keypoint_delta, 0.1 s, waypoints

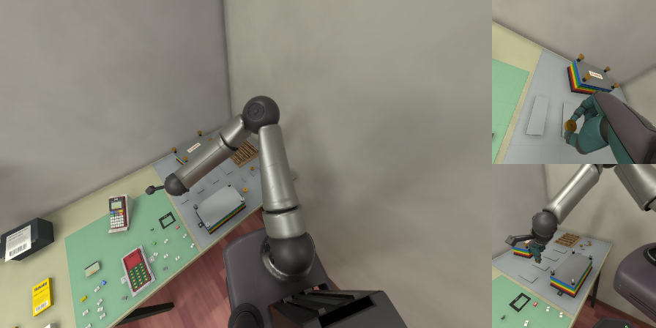R -276 681 382, 0 100 1, -29 -1 96, 7, tips 15 32 124, 15 64 125, 7 44 63, -10 42 57, -22 41 51. Base. Camera 1638, 0 80 61, 100 0 0

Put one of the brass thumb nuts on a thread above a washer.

R550469432504500507500501489t502515495i502486496m500500500r501500500l500500500 B500500500
